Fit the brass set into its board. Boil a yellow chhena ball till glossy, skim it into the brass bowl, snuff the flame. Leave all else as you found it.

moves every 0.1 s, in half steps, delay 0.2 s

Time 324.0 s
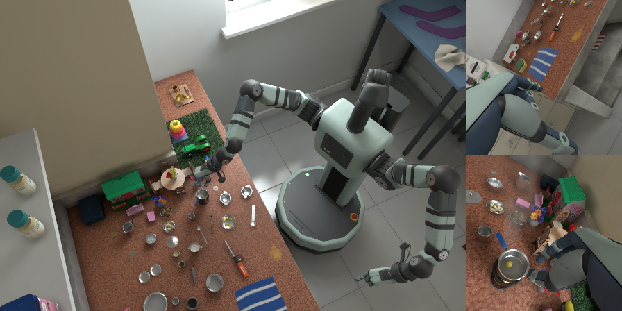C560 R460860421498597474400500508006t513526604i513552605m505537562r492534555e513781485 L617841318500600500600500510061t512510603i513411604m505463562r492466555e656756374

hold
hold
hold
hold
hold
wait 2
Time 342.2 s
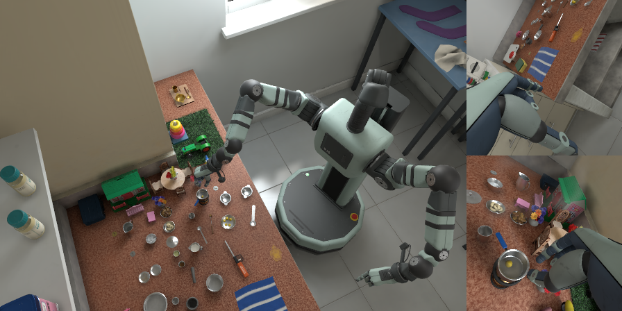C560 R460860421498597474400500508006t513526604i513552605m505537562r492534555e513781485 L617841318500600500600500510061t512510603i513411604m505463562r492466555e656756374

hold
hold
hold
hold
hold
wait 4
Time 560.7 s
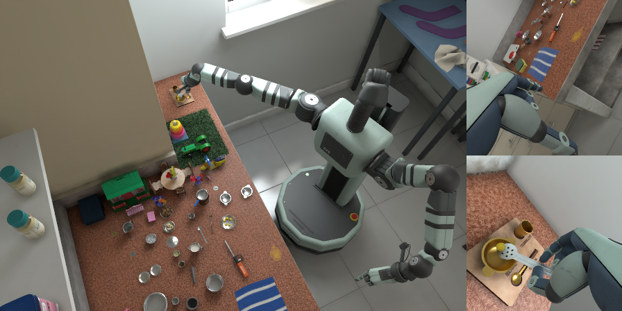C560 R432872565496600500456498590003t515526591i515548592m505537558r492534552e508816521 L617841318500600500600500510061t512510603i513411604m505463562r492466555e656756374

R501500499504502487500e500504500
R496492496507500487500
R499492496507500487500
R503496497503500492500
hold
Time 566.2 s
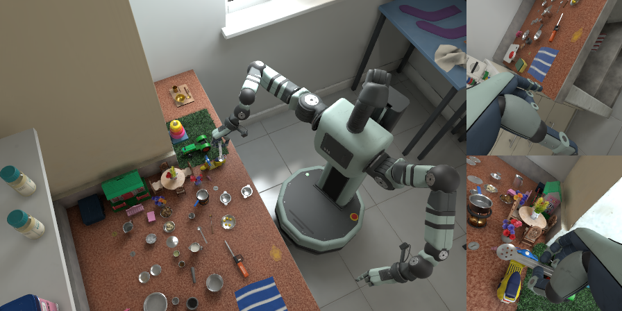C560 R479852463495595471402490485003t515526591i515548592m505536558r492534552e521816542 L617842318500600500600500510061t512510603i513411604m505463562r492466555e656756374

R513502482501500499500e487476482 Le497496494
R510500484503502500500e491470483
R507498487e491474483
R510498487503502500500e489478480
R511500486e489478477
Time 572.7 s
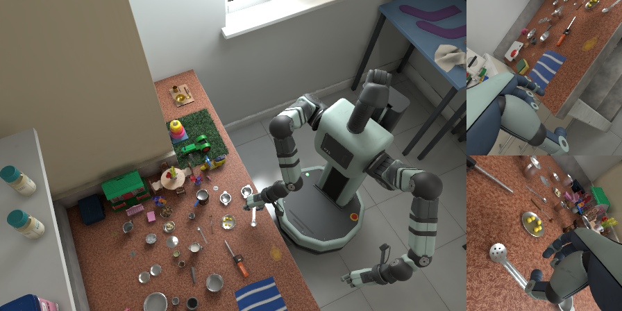C560 R515875397494600496400494494012t515522591i514557592m505536562r492534555e539779442 L599845319496599510598502520037t513493595i513425600m505463562r492466555e641758370

R496494484492466517500 L402516508514484506500t500495499i501510499
R496496484492466517500 L402516508514484506500
R496496484490466516500 L404514509516484507500i501505500e466532475
R496494484490466516500 L404514509516484507500t500499500i500504500e466536475
R496494484492466517500 L405514508514484506500i500503500
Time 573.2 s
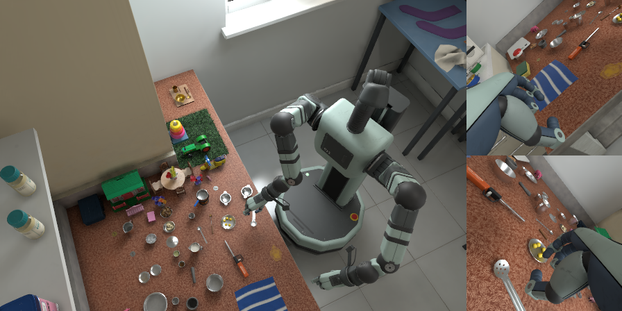C560 R513872392481597485409477464012t515522591i514557592m505536562r492534555e540777443 L572849320488596523594503535018t514482590i514440592m505463562r492466555e630764364

R497496486493466516500 L404516509514484506500t501497500i500502500
R494498486492466514500 L404516509516484507500t500499500
R494498486492466514500 L405516510516484507500t501496499i501505498m500500499r500500499
R497496486493466516500 L418514509513486507500t500499500i500501500m500500501r500501500
R496494487492470514500 L434510507510488504500t500499500i500501500m500500501r500501500
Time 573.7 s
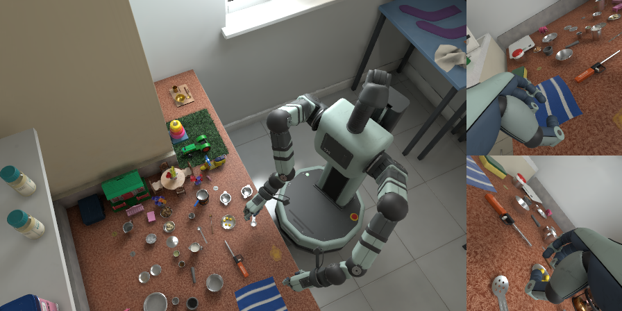C560 R512871386474592471430461440012t515522591i514557592m505536562r492534555e536777446 L545853322478591535587502549014t514480590i514443592m505463562r492466555e619774359

R497494492493478510500 L455506506506492503500t500499501i500498501m500500501r500500501
R499496496496486507500 L472502506503496503500t500499500
L486500503503498503500i500499500
hold
hold
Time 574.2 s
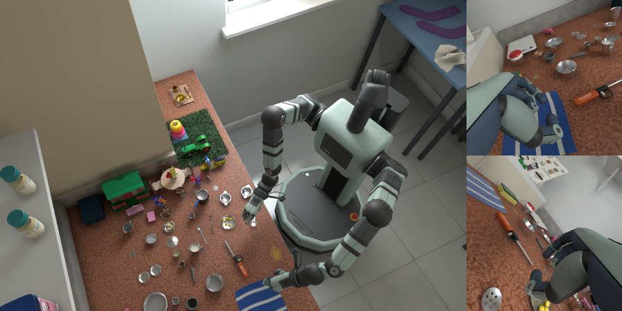C560 R510870383472587459450450429012t515522591i514557592m505536562r492534555e533777450 L528856323472587541582500557011t514478591i515444592m505464563r492466556e611783357

L503498503
B500500499
B501500492
B501499478
B502499462
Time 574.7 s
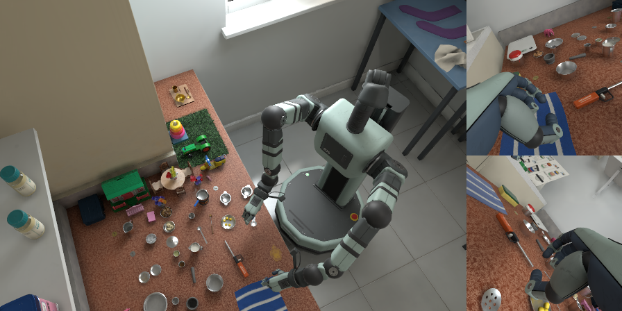C560 R510870383472587459451450429012t515522591i514557592m505536562r492534555e533777450 L528856323471586541582500557011t514477590i515444592m505463563r492466556e611783357

B503499448
B504498438
B504498432
B504498430
B504498432
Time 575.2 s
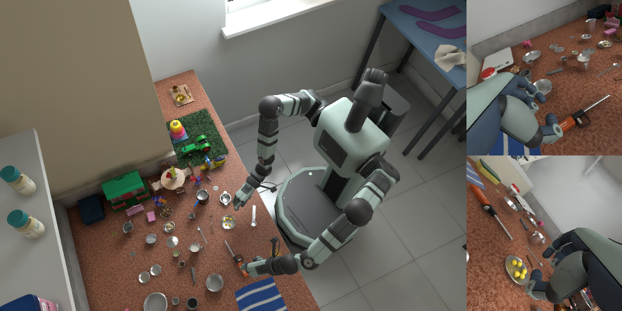C560 R498870401466587464440450437012t515522591i514557592m505536562r492534555e530777464 L506856339478586545590500544011t514477590i515444592m505463563r492466556e593783360

B504498439
B503498449
B502499461
B501500476
hold
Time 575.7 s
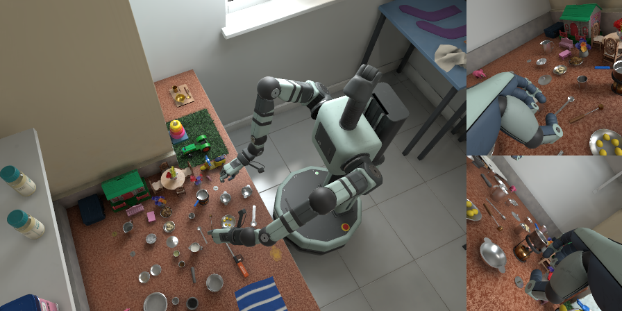C560 R484870432458587473427450453012t515522591i514557592m505536562r492534555e531777486 L478856370489586549598500521011t514477590i515444592m505463563r492466556e567783370

hold
hold
hold
hold
L500528503
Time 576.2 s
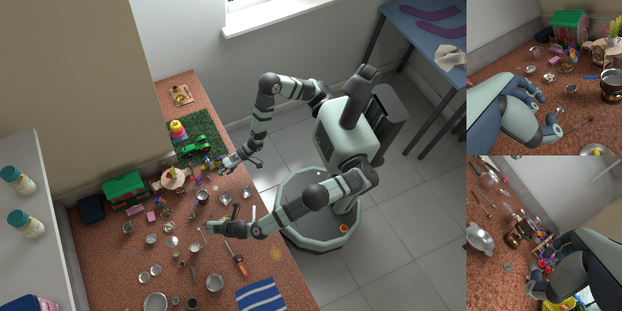C560 R483870438457587475425450456012t515522591i514557592m505536562r492534555e532777489 L474856376491586550598500517011t514477590i515444592m505463563r492466556e563783372

L499560501500502500500
L496584501500504500500
L493592501
L496580501500502500500
L497558503500502500500
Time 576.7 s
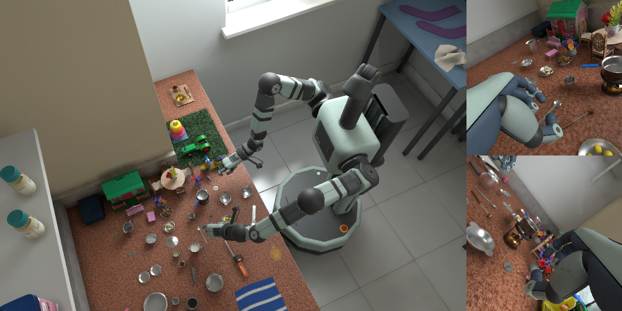C560 R483870438457587475425450456012t515522591i514557592m505536562r492534555e532777489 L473868376492586550599500516011t514477590i515444592m505463563r492466556e560791371

L500530503
hold
hold
L496512516t500499500i500502500
L490528527499502501500t500498499i500502499m500500499r500500499
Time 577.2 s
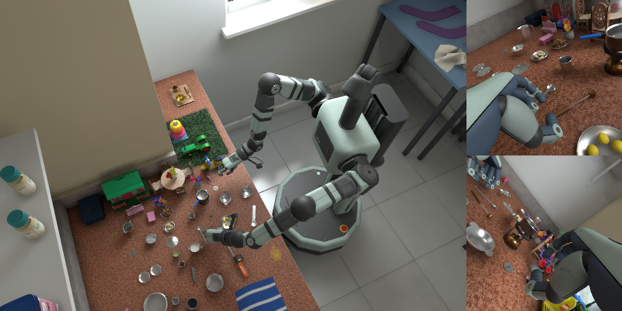C560 R483870438457587475425450456012t515522591i514557592m505536562r492534555e532777489 L472881376493587550599500515011t514477590i515444592m505463563r492466556e556801370

L492532525t501493498i501506498m500500498r500500498
L494526517t500499500i500501500m500500499r500500499
L499522510t500496499i500504499
L501520504t500502501i500498501m500500501r500500501
L501510501
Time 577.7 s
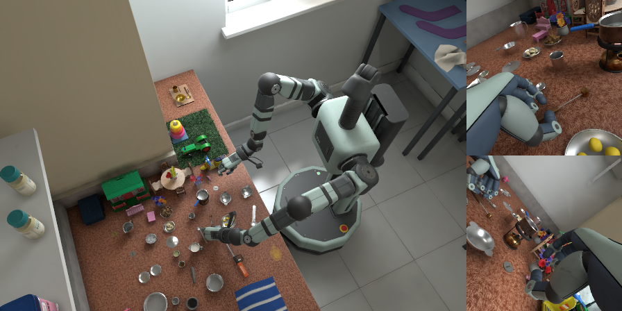C560 R483870438457587475425450456012t515522591i514557592m505536562r492534555e532777489 L470888380493587549599500514005t515473589i515448590m505464561r492466555e554806372

hold
Li499498501
Lt499503502
hold
Li499498502
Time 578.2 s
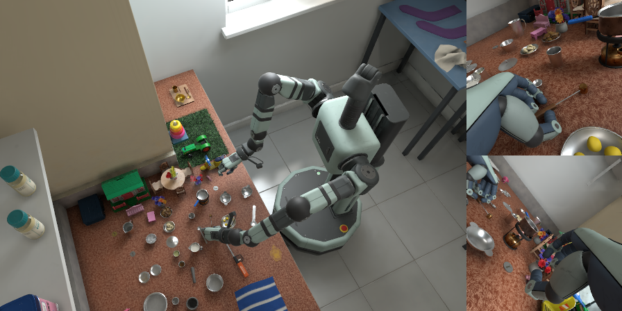C560 R483870438457587475425450456012t515522591i514557592m505536562r492534555e532777489 L469890381493587549599501514006t515474589i515447591m505464562r492466555e553809373

Lt499501501i500500501
Lt499497501i500504501
hold
Lt500496500i501505500
Li501505500
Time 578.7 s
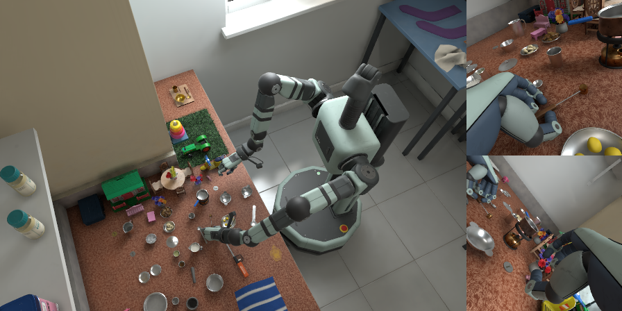C560 R483870438457587475425450456012t515522591i514557592m505536562r492534555e532777489 L469890381493587549599501514006t515474590i515447591m505464562r492466555e553809373

Lt500497500i501505500
Lt499498500i500505500
Lt499501500i500501500
Lt499500499i500501499m500500498r500500498
Lt500498499i501503499m500500497
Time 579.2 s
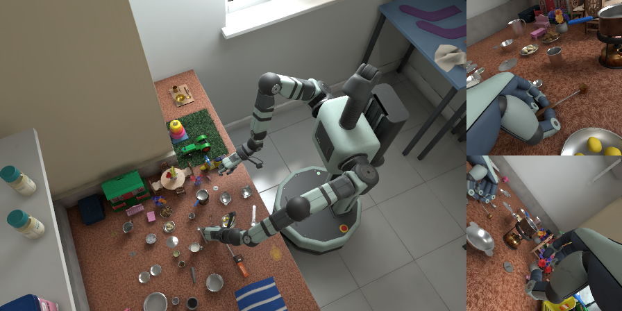C560 R483870438457587475425450456012t515522591i514557592m505536562r492534555e532777489 L469890381493587549599501514000t515471590i516454592m505464562r492466555e553809373

Lr500500497
Lm500500498
hold
L504502501i500502499m500500498r500499498
L504492501
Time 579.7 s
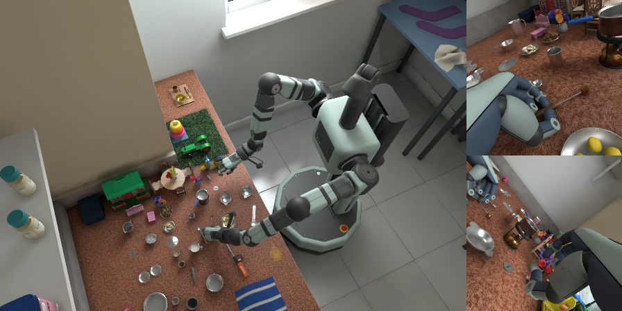C560 R483870438457587475425450456012t515522591i514557592m505536562r492534555e532777489 L469890381493587549599501514000t515471590i516455592m505464559r492466553e553809373

L503480503
L496470507503500503500
L490472513507502504500
L479482521513502507500
L472494528516504510500
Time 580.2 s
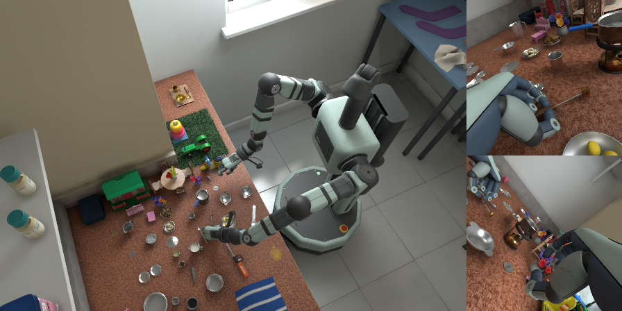C560 R483870438457587475425450456012t515522591i514557592m505536562r492534555e532777489 L469887381492586550599501514000t515471590i516455592m505463557r492465551e553806373

L469500528516504510500
L473500524514504508500
L486498517509502506500
hold
hold
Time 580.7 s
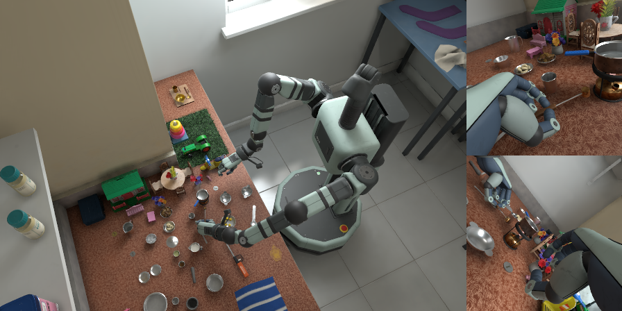C560 R483870438457587475425450456012t515522591i514557592m505536562r492534555e532777489 L461885388488579561599507511000t515471590i516455592m505464557r492465551e552818373

hold
L506496508500488492500
L506496514501476484500
L504494521501480490500
L503500523501488496500
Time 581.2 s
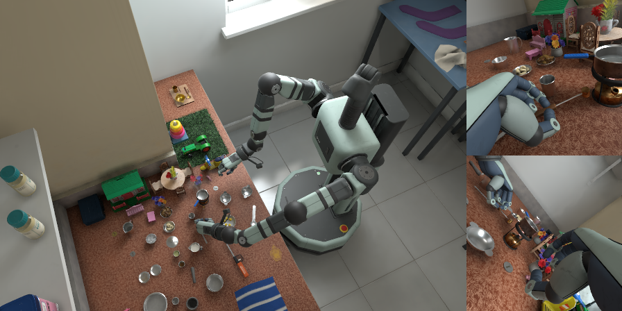C560 R483870438457587475425450456012t515522591i514557592m505536562r492534555e532777489 L461885389487578561599505514000t515471590i516455592m505464557r492465551e552816373

L500500523
L500500520503498500500
L501498516504500501500
L501496513504502501500
L501492513504504501500
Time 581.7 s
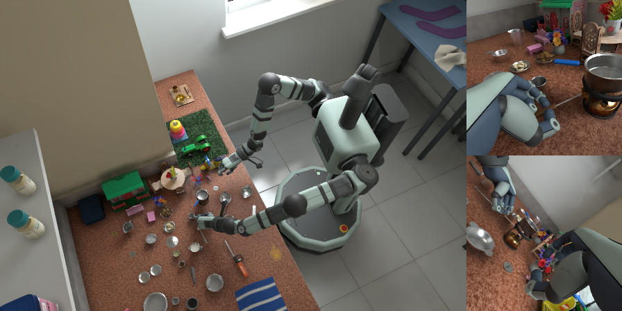C560 R483870438457587475425450456012t515522591i514557592m505536562r492534555e532777489 L460884394485577562597500525000t515471590i516455592m505464557r492465551e551810377

L501492513503504500500
L503492511500504500500
L501492513497506500500
L501492513494506500500
L501496513494506500500
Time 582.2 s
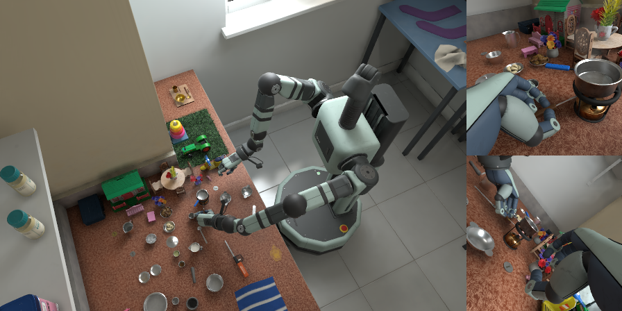C560 R483870438457587475425450456012t515522591i514557592m505536562r492534555e532777489 L460883397486575564598499522000t515471590i516455592m505464557r492465551e551810377

L501498510490504499500
L503498506487500499500
hold
hold
hold
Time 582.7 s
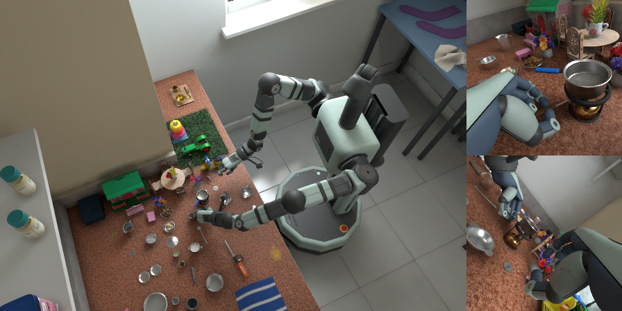C560 R483870438457587475425450456012t515522591i514557592m505536562r492534555e532777489 L460883400489580559598500518000t515471590i516455592m505464557r492465551e550808380

hold
hold
L501496499497500500500
L501496499493502499500
L500498500490502499500
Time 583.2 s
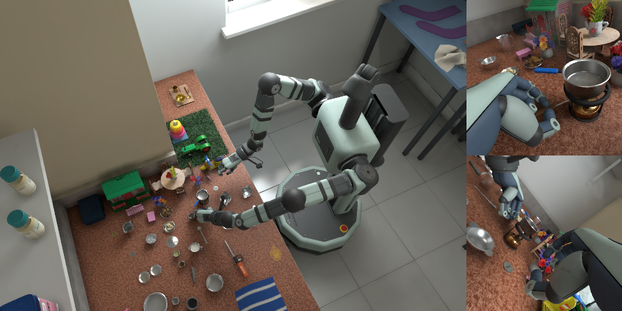C560 R483870438457587475425450456012t515522591i514557592m505536562r492534555e532777489 L460883400489581558598500518000t515471590i516455592m505464557r492465551e550807380

L501500501490500499500
L503500503489500500500
L503500503489500500500
L501500501489500500500
L503500503490500499500
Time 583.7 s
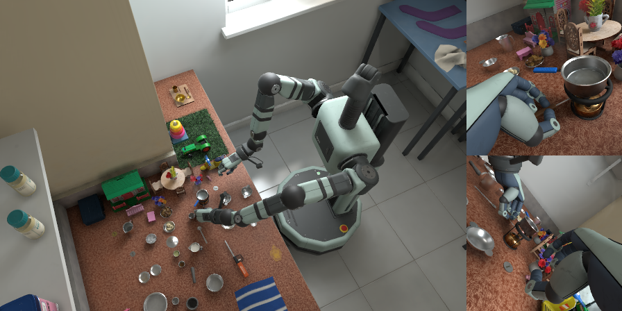C560 R483870438457587475425450456012t515522591i514557592m505536562r492534555e532777489 L460883399490585551598501518000t515471590i516455592m505464557r492465551e549805383

hold
hold
hold
hold
hold
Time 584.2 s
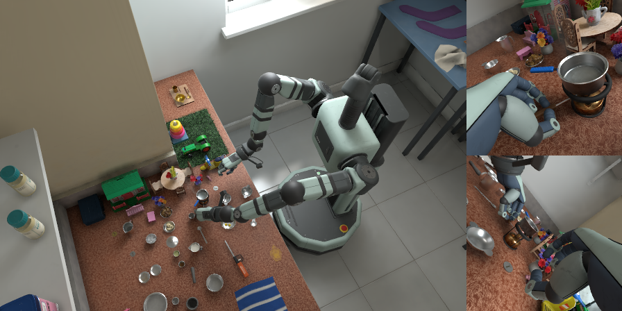C560 R483870438457587475425450456012t515522591i514557592m505536562r492534555e532777489 L460883399491588546598501518000t515471590i516455592m505464557r492465551e549803385

hold
hold
hold
hold
hold
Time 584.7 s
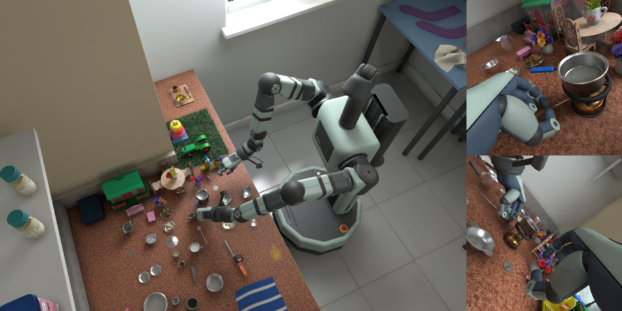C560 R483870438457587475425450456012t515522591i514557592m505536562r492534555e532777489 L460883399491588546598501518000t515471590i516455592m505464557r492465551e549803385

hold
hold
hold
hold
hold
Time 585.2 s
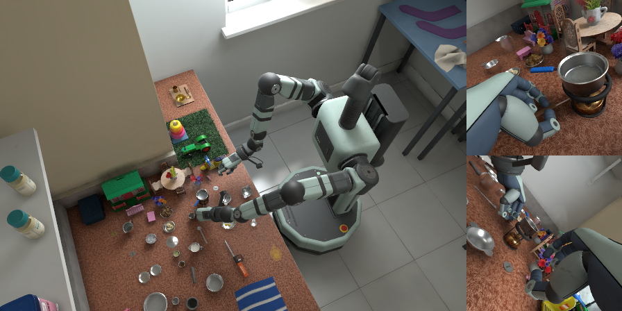C560 R483870438457587475425450456012t515522591i514557592m505536562r492534555e532777489 L460883399491588546598501518000t515471590i516455592m505464557r492465551e549803385

hold
hold
hold
hold
L503498500504500501500
